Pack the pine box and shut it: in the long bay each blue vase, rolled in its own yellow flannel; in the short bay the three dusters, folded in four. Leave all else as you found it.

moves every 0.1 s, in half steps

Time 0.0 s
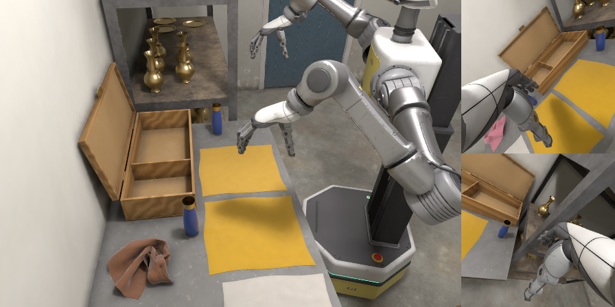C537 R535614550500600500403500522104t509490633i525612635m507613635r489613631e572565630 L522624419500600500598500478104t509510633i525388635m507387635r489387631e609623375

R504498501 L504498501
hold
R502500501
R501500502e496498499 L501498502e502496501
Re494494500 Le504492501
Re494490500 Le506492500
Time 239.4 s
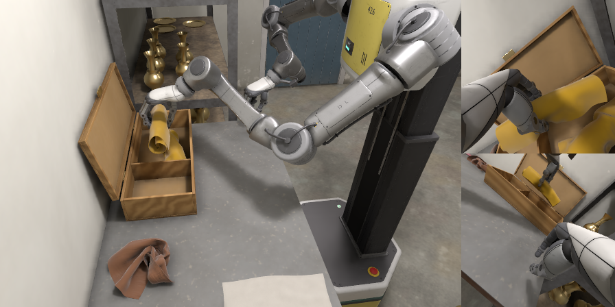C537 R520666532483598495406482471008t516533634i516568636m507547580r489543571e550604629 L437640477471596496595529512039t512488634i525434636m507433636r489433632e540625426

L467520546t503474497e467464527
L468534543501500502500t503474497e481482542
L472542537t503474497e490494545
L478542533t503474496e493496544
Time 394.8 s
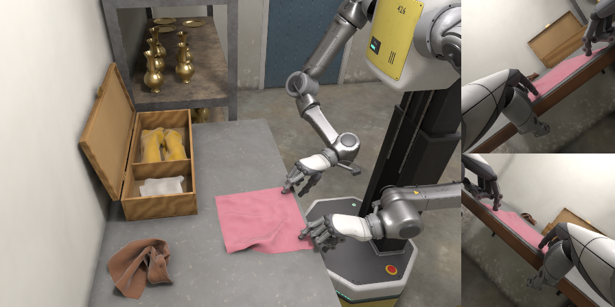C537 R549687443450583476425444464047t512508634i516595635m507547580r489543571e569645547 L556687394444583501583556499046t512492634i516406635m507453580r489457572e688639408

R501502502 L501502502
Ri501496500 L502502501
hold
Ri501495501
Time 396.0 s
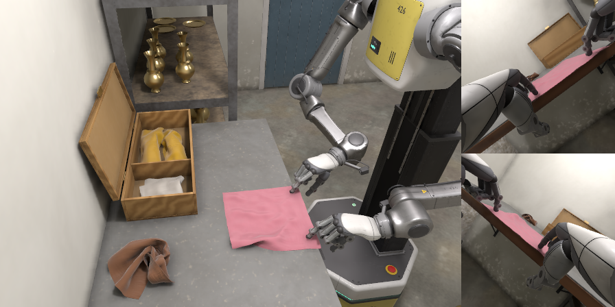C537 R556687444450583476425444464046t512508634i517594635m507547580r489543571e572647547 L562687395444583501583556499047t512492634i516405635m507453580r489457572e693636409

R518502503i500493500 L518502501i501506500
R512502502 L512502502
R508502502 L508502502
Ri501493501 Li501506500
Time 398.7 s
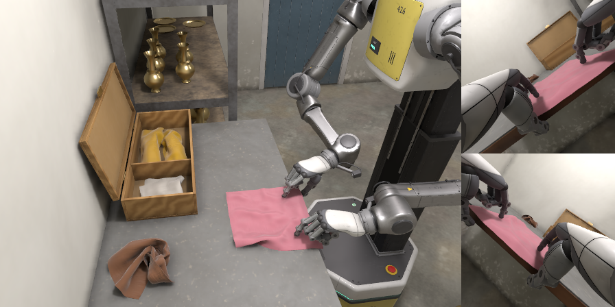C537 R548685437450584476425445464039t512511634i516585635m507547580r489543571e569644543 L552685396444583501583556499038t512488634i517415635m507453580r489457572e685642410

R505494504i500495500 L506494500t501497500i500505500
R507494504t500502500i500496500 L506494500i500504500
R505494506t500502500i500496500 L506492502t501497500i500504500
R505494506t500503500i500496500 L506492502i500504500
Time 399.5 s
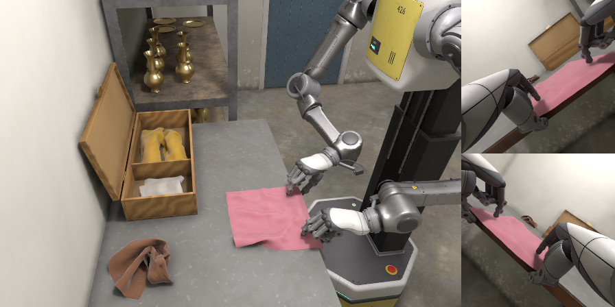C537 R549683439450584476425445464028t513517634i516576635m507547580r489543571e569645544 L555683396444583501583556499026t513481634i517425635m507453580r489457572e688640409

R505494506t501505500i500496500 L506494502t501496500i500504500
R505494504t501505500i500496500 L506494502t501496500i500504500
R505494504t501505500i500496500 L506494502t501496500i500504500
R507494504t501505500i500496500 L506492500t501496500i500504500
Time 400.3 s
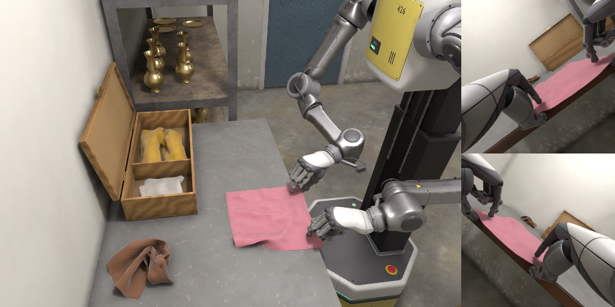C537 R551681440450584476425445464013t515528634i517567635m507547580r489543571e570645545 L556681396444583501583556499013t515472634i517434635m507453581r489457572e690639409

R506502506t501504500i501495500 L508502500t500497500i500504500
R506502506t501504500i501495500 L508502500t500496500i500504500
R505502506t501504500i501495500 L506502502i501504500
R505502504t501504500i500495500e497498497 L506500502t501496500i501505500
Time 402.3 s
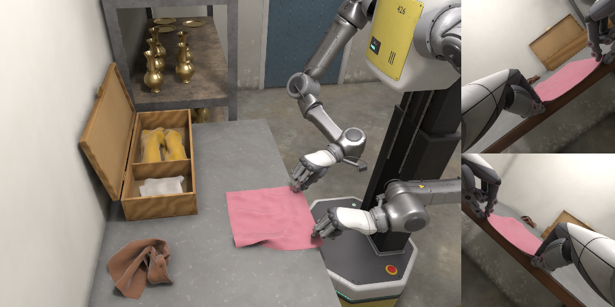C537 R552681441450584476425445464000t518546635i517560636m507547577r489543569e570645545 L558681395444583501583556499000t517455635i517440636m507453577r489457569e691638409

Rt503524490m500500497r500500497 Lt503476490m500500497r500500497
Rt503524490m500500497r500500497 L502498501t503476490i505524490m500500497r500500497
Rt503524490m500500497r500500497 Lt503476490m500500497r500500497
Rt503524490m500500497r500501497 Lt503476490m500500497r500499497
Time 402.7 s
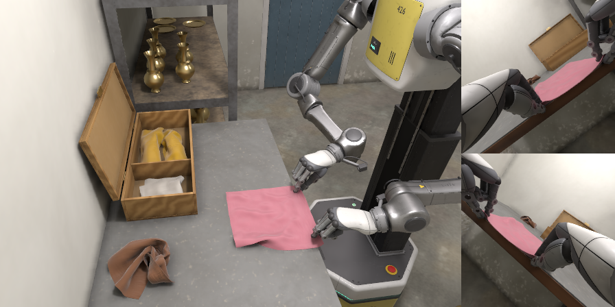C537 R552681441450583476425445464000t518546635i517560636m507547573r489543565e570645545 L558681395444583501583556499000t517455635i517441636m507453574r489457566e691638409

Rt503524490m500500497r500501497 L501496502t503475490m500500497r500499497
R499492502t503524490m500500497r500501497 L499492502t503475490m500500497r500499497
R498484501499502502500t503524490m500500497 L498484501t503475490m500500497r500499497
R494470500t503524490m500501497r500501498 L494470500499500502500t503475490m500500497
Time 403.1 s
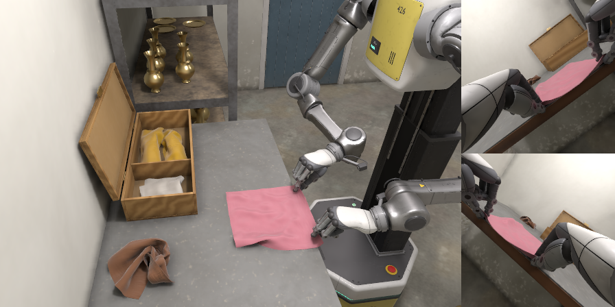C537 R552680441450583476425445464000t518546635i517560636m507547570r489545562e570645545 L558680395444583501583556499000t517455635i517441636m507453571r489455562e691638409

R492458500499504502500t503524490 L489456501t503475490m500499498r500499498
R485448500499504502500t503524490r500502499e485488489 L485446500t503475490m500499498r500498499
R482442499499504502500t503524490e479484487 L481442501t503475490
R478442497t503524490e478484489 L477440499t503475490
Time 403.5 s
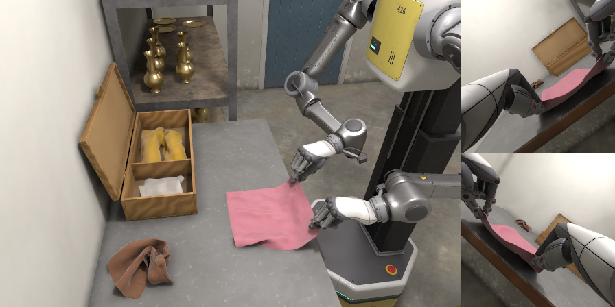C537 R549671440448583477424444466000t518546635i517560636m507548568r489546560e567643544 L555671395444583501583556499000t518455635i517440636m507452568r489454560e689638407

R476440497499502502500t503524490e478484491 L475440499499500502500t503475490
R473442498t503524490e477480493 L473442500t503475490
R469444499t503524490e475478494 L469444499t503475489i505525489
R467446498t503524490e475478494 L465444498t503475489
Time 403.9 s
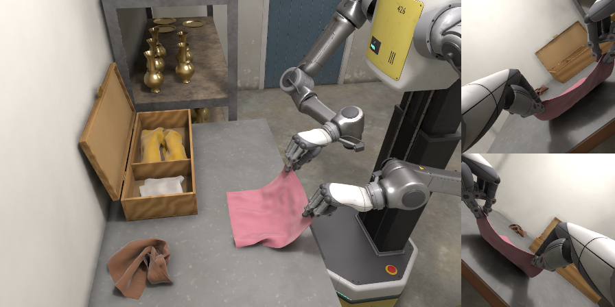C537 R542658439448582478424443467000t518546635i517560636m507548568r489547560e561639542 L548657394443582501582557499000t518455635i517440636m507451567r489453560e683640403

R465446498t503524490e473478494 L465446498t503475490
R463446497t503524490 L465446498t503475490
R461446497t503524490 L463446497t503475490
R461450497t503524490 L461448497t503475490
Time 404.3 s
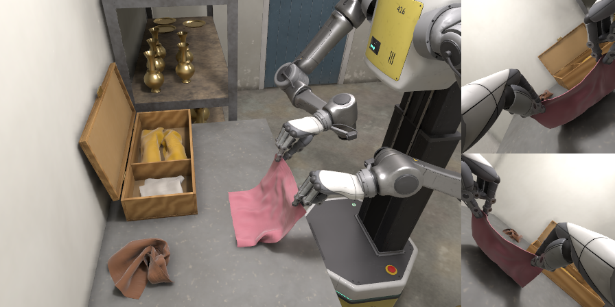C537 R534646438448583478424444467000t518546635i517560636m507548568r489547560e556634541 L540646393443582501582557499000t518455635i517440636m507451567r489453560e674642397

R461450497t503524490e473472494 L461448497t503475490
R461450497t503524490e471470493 L461450499t503475490
R459448496t503524490e473472494 L459448498t503475490
R459448496t503524490e475472494 L457448495t503475489
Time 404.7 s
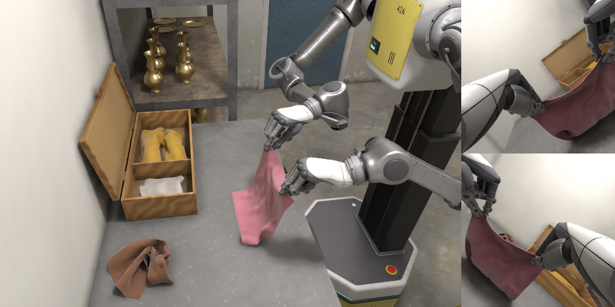C537 R525636437448582478424443467000t518546635i517560636m507548568r489547560e550628540 L531636392443582501582557499000t518455635i517440636m507451567r489453560e661642390

R457450497t503524490e475470494 L456448495t503475489
R455452497t503524490e474470496 L455452497t503475490
R452458498t503524490e476472497 L452458498t503475490
R451466498t503524490e480472498 L451464496t503475490
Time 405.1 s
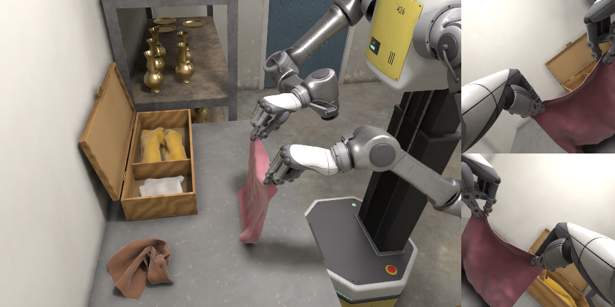C537 R515626436448583478424444467000t518546635i517560636m507548568r489547560e545622539 L521626390443582501582557499000t518455635i517440636m507451567r489453560e647640383

R449472497t503524490e481474501 L449472495t503475490
R447478494t503524490e481476501 L447478496t503475490
R445482496t503524490e482478499 L445482496t503475490
R447488496t503524490e485480500 L447486496t503475490
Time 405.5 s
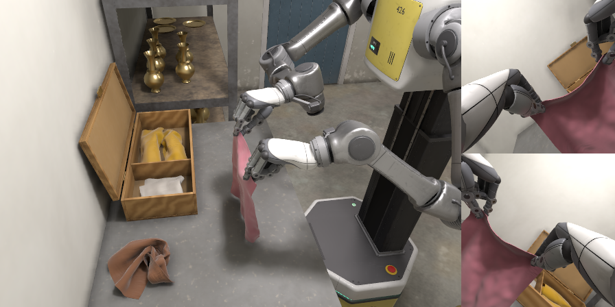C537 R503622434448583478424444467000t518546635i517560636m507548568r489547560e541617539 L509622389443582501582557499000t518455635i517440636m507451567r489453560e633638380

R453492496t503524490e487482500 L455490497t503475489
R467494498t503524490 L469494499t503475489
R481496501t503524490 L481496501t503475490
Rt503524490 Lt503475490
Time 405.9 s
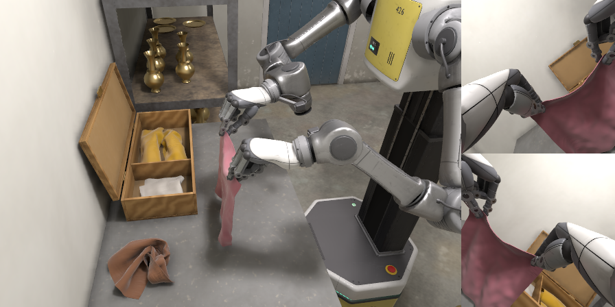C537 R495621433448582478424443467000t518546635i517560636m507548568r489547560e539614539 L501621388443582501582557499000t518455635i517440636m507451567r489453560e626637379

Rt503524490 Lt503475490
Rt503524490 Lt503475490
R501498502t503524490 Lt503475490
Rt503524490 Lt503475490
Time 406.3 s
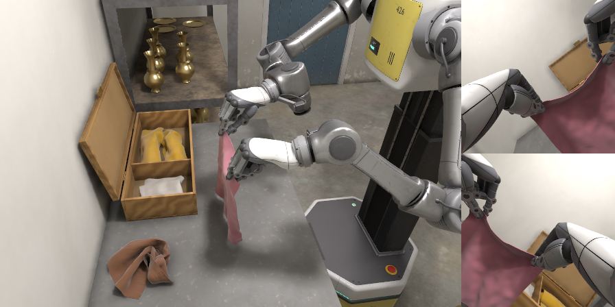C537 R495621433448582478424443467000t518546635i517560636m507548568r489547560e539614539 L501621388443582501582557499000t518455635i517440636m507451567r489453560e626637379

Rt503524490 Lt503475490
Rt503524490 Lt503475489
Rt503524490 Lt503475489
Rt503524490 Lt503475490
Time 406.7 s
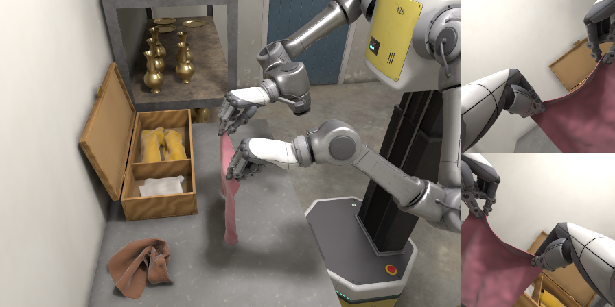C537 R495621433448582478424443467000t518546635i517560636m507548568r489547560e539614539 L501621388443582501582557499000t518455635i517440636m507451567r489453560e626637379

Rt503524490 Lt503475490
Rt503524490 Lt503475490
Rt503524490 Lt503475490
Rt503524490 Lt503475490
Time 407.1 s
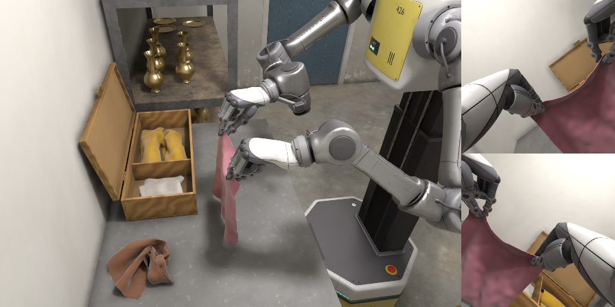C537 R495621433448582478424443467000t518546635i517560636m507548568r489547560e539614539 L501621388443582501582557499000t518455635i517440636m507451567r489453560e626637379

Rt503524490 Lt503475490
Rt503524490 Lt503475490
Rt503524490 Lt503475489
Rt503524490 Lt503475489
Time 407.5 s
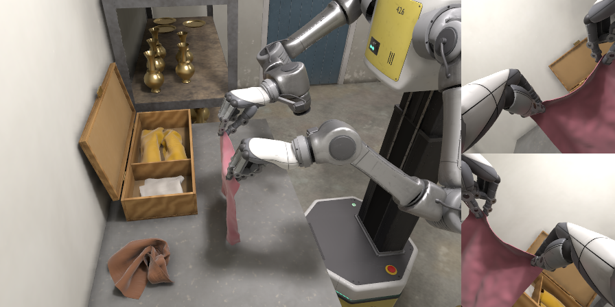C537 R495621433448582478424443467000t518546635i517560636m507548568r489547560e539614539 L501621388443582501582557499000t518455635i517440636m507451567r489453560e626637379

Rt503524490 Lt503475490
Rt503524490 Lt503475490
Rt503524490 Lt503475490
Rt503524490 Lt503475490
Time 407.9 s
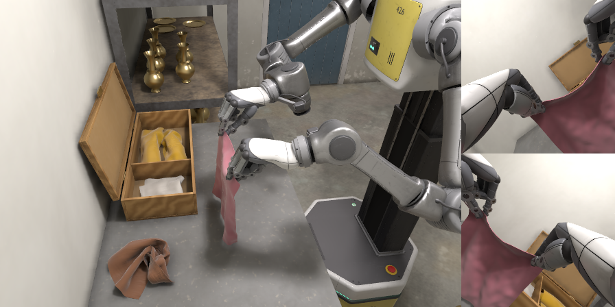C537 R495621433448582478424443467000t518546635i517560636m507548568r489547560e539614539 L501621388443582501582557499000t518455635i517440636m507451567r489453560e626637379

Rt503524490 Lt503475490
Rt503524490 Lt503475490
Rt503524490 Lt503475490
Rt503524490 Lt503475489
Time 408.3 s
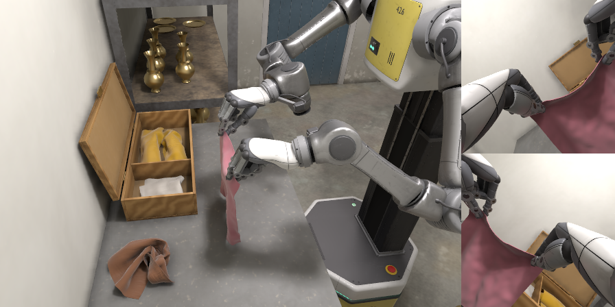C537 R495621433448582478424443467000t518546635i517560636m507548568r489547560e539614539 L501621388443582501582557499000t518455635i517440636m507451567r489453560e626637379

Rt503524490 Lt503475489
Rt503524490 Lt503475490
Rt503524490 Lt503475490
Rt503524490 Lt503475490
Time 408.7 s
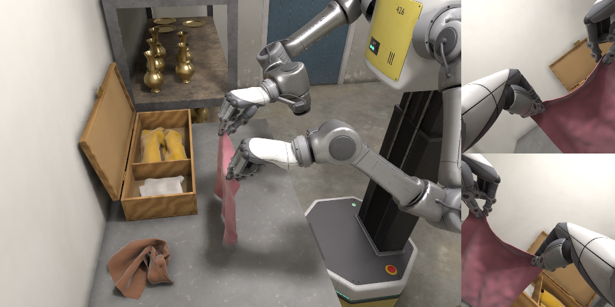C537 R495621433448582478424443467000t518546635i517560636m507548568r489547560e539614539 L501621388443582501582557499000t518455635i517440636m507451567r489453560e626637379

Rt503524490 Lt503475490
Rt503524490 Lt503475490
Rt503524490 Lt503475490
R503500503t503524490 L501500502t503475490
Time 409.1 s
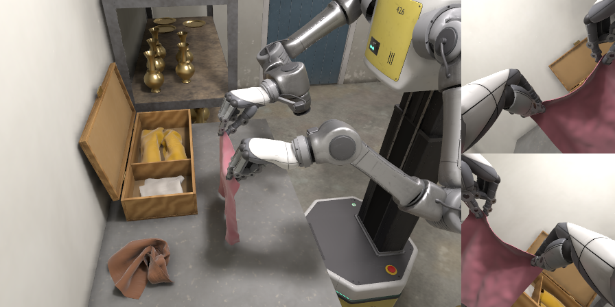C537 R495621433448582478424443467000t518546635i517560636m507548568r489547560e539614539 L501621388443582501582557499000t518455635i517440636m507451567r489453560e626637379

R505504504t503524490 L503506503t503475489
R509512505t503524490 L510514503t503475489
R513522504t503524490 L515520505t503475490
R521526506t503524490 L520524508t503475490
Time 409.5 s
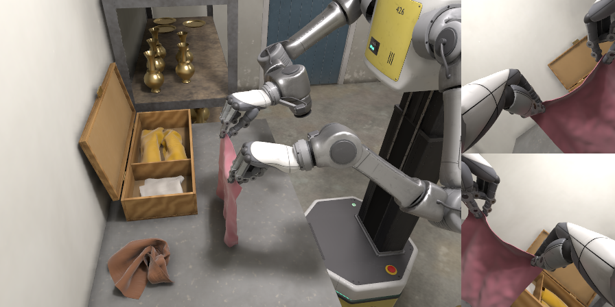C537 R496624433448582478424443467000t518546635i517560636m507548568r489547560e540616540 L502624388443582501582557499000t518455635i517440636m507451567r489453560e628639381

R527526508t503524490 L524524509t503475490
R530522511501500498500t503524490 L530522511499500498500t503475490
R534520510t503524490e510514507 L534520510t503475490
R538518512501500498500t503524490e508512507 L538520512501500498500t503475490
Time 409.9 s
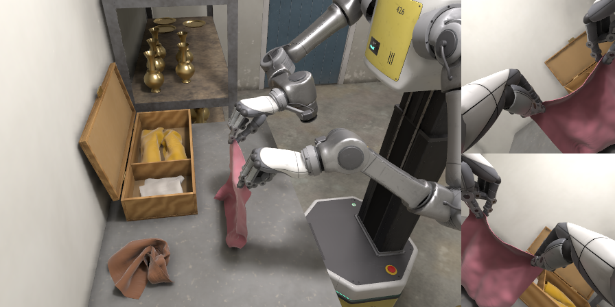C537 R502629435448583478424444467000t518546635i517560636m507548568r489547560e543620541 L508629390444583500583556499000t518455635i517440636m507451567r489453560e635641383

R538520514t503524490 L538518512501500498500t503475490
R536522513501500496500t503524490 L536520513501500496500t503475489
R534522510t503524490 L534522512501500496500t503475489
R534522510502500494500t503524490 L532524512501500496500t503475490e529508515
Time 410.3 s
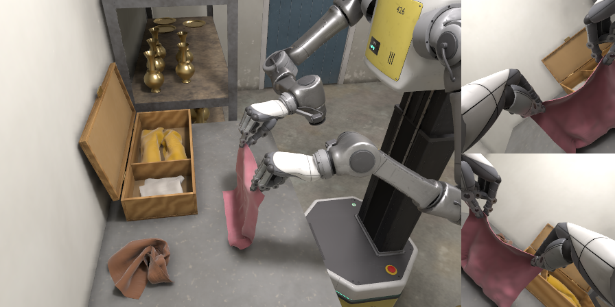C537 R510634437450584478423445467000t518546635i517560636m507548568r489547560e546624543 L516634392445584501584555499000t518455635i517440636m507451567r489453560e643643386

R532524512502500494500t503524490 L532524512500500494500t503475490e529506515
R532526512502498494500t503524490 L533526510500502494500t503475490e528502511
R530526511t503524490 L530526511502502494500t503475490e529502507
R528526511500500494500t503524490 L528528511502500494500t503475490e527500506
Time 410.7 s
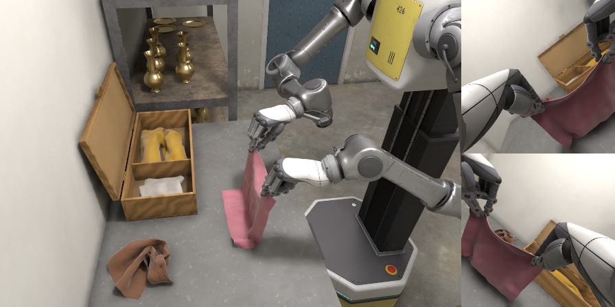C537 R516640439453586479422448466000t518545635i517560636m507548568r489547560e549628545 L522640394449586502586551499000t518455635i517440636m507451567r489453560e650644389

R526528510500500492500t503524490 L527528508500500492500t503475490e524498503
R527528508502498488500t503524490 L527528508502502488500t503475490
R525530508503498484500t503524490 L524530509502502486500t503475490
R523530507503498482500t503524490e510510503 L522530509503502484500t503475489
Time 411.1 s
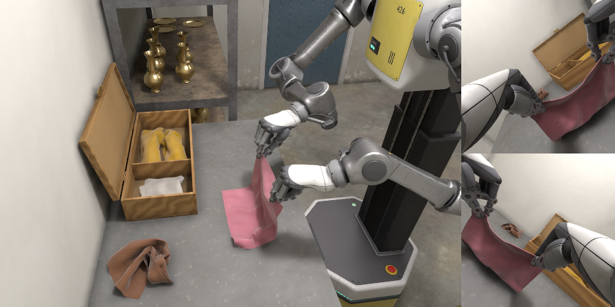C537 R522647441461590480418456464000t518545635i517560636m507548568r489547560e552632546 L528647396456590503590544499000t518455635i517440636m507451567r489453560e655643389

R520532508503498482500t503524490e507508504 L521530506501500482500t503475489
R519530508503500484500t503524490e507508504 L519528506501500484500t503475490
R517528507502500486500t503524490 L517526507502502486500t503475490
R513520504503498490500t503524490 L513520506502502488500t503475490
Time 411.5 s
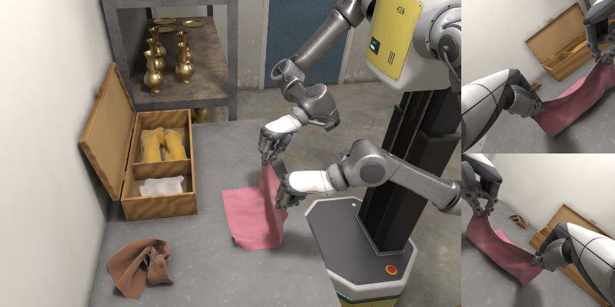C537 R526654442472594481413467463000t518545635i517560636m507548568r489547560e554634547 L532654397466594505594534499000t517455635i517441636m507451567r489453560e656642387

R508512502502498492500t503524490 L508514502500500492500t503475490
R503504503t503524490 Lt503475490
Rt503524490 L503500503t503475490
R503498503t503524490 Lt503475490
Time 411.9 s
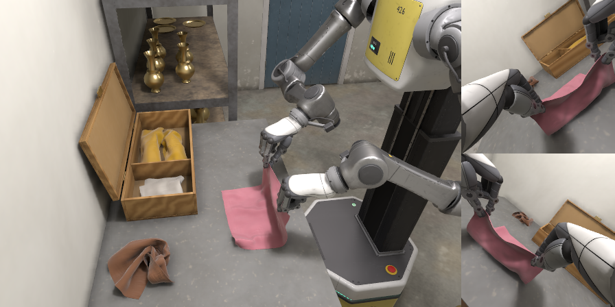C537 R527656442475595482412470462000t518545635i517560636m507548568r489547560e555634547 L533656397470595505595530499000t517455635i517441636m507451567r489453560e656641386

Rt503524490 Lt503475490
Rt503524490 Lt503475490
Rt503524490 Lt503475490
Rt503524490 Lt503475490
Rt503524490 Lt503475490
R502500507t503524490 L503498505t503475489
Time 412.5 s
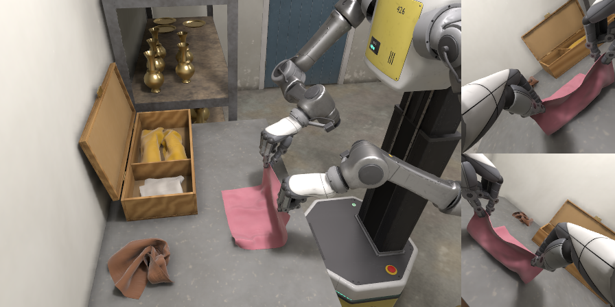C537 R527656442475595482413470462000t518545635i517560636m507548568r489547560e555634547 L533656397470595505595530499000t517455635i517441636m507451567r489453560e656641386

R503500511t503524490 L503500511t503475489
R504502520t503524490 L504502520t503475490
R505504526t503524490 L505502526t503475490
R505504533t503524490 L507504533t503475490
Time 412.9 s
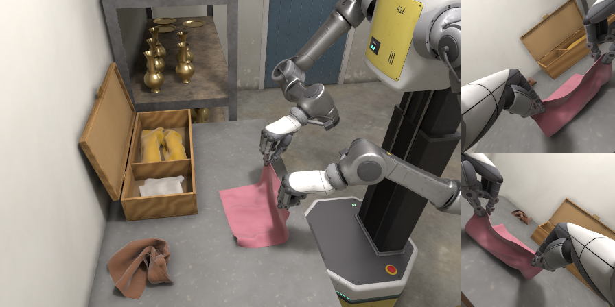C537 R528657446475595482413470462000t518545635i517560636m507548568r489547560e555635551 L534657401470595505595530499000t517455635i517441636m507451567r489453560e656643389

R506504535t503524490 L506504535t503475490
R508506536t503524490e502504534 L506506535t503475490
R508506536t503524490e500502534 L506506535t503475490
R507504533t503524490e501502530 L507504533t503475490
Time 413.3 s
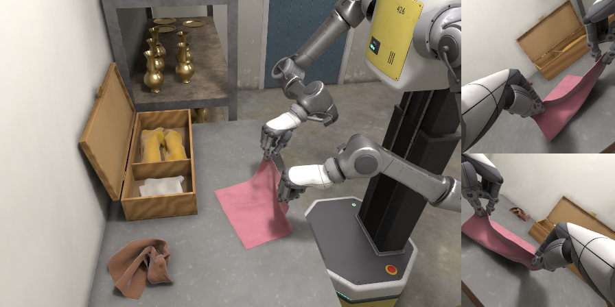C537 R529658454475595482413470462000t518545635i517560636m507548568r489547560e556636558 L535658408470595505595530499000t517455635i517441636m507451567r489453560e656646394

R506504529t503524490e505502526 L507504531t503475490
R504502522t503524490e502502520 L506502523t503475490
R504500514t503524490e500502513 L502502513t503475490
R502500507t503524490 L502500507t503475490
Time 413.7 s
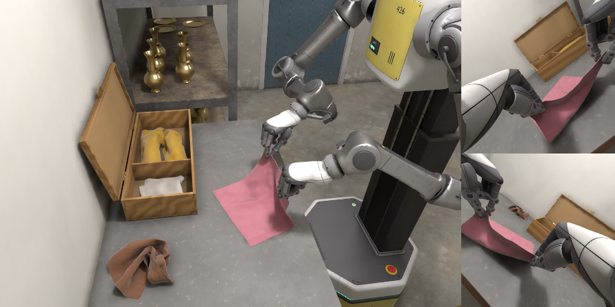C537 R530659458475595482413470462000t518545635i517560636m507548568r489547560e557637563 L535659412470595505595530499000t517455635i517441636m507451567r489453560e656648398

Rt503524490 Lt503475490
Rt503524490 Lt503475490
Rt503524490 Lt503475490
Rt503524490 Lt503475489
R496498501501498498500t503524490 L501498502501498498500t503475489
R490498497501496496500t503524490 L500498500502494494500t503475490
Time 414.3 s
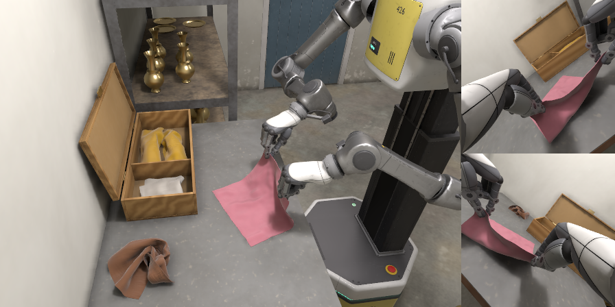C537 R529659457476595482413471461000t518545635i517560636m507548568r489547560e556637563 L535659412470595505595530500000t517455635i517441636m507451567r489453560e656648398

R480498492502492492500t503524490 L498498499503488490500t503475490
R469496486503488489500t503524490 L497496497504484487500t503475490
R462496482506484487500t503524490 L495496494503480482500t503475490
R456496478507482485500t503524490e457456491 L495496490504478480500t503475490
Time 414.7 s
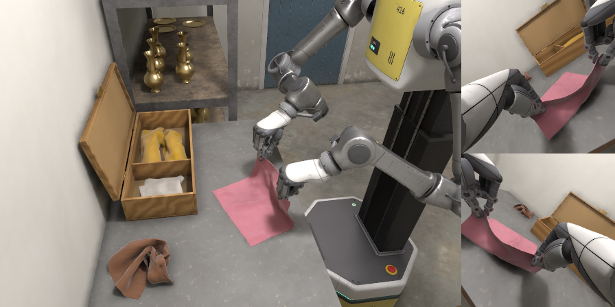C537 R523659454484597484414479453000t518545635i517560636m507548568r489547560e551632562 L535659411479598505597520511000t517455635i517441636m507451567r489453560e649651400

R454498478505482483500t503524490e455452490 L493496488504476478500t503475490
R454496478506482481500t503524490 L491496487504476478500t503475490
R454496478506484481500t503524490 L484500485507480477500t503475490
R454496478506488479500t503524490 L474502482509486476500t503475490
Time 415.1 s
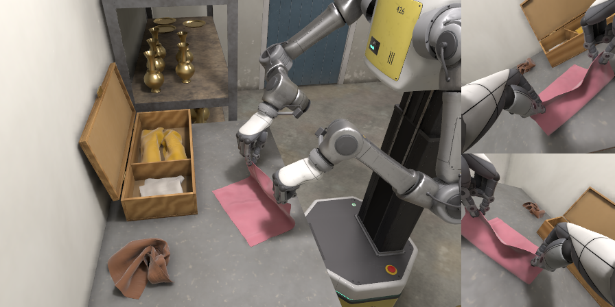C537 R514659449500599488419493442000t518545635i517560636m507548568r489547560e542622558 L533659408494600508596504528000t517456635i517441636m507451567r489453560e637652400

R455502476509492478500t503524490 L463506478511488476500t503475490
R453506475511494476500t503524490 L456508478511490478500t503475490
R454510478512496474500t503524490 L456510480510490480500t503475490
R458514479511496476500t503524490 L460512482508492480500t503475490
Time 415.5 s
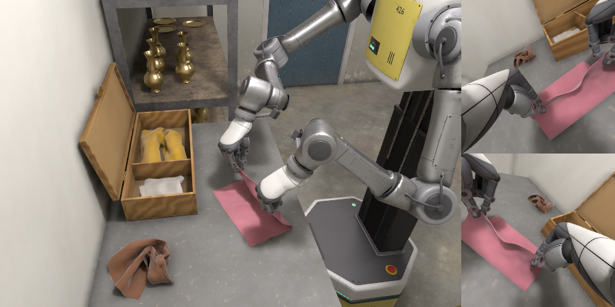C537 R504661444519598497423513438000t518545635i517560636m507548568r489547560e536613548 L525662403510598517592485535000t517456635i517441636m507451567r489453560e621649398

R462518480510498480500t503524490 L465516483508492481500t503474490
R463520483511500485500t503524490 L470520482507492485500t503474490
R469522484510500486500t503524490 L473522486505494489500t503474490
R475522486507498490500t503524490 L476520489505496491500t503474489
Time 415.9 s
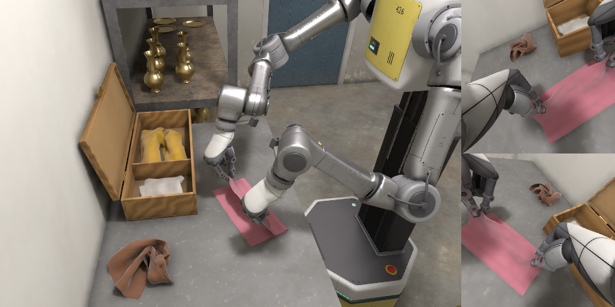C537 R497666440532594505426529439000t518545635i517560636m507548568r489547560e535606535 L518667400521595523588472539000t517456636i517441636m507451567r489453560e611647398

R483518493504498493500t503524490 L485516493504498493500t503474489
R490510497503500497500t503524490 L492508498503498497500t503474489
Rt503524490 L498502501501498498500t503474489
R501498502t503524490 Lt503474490
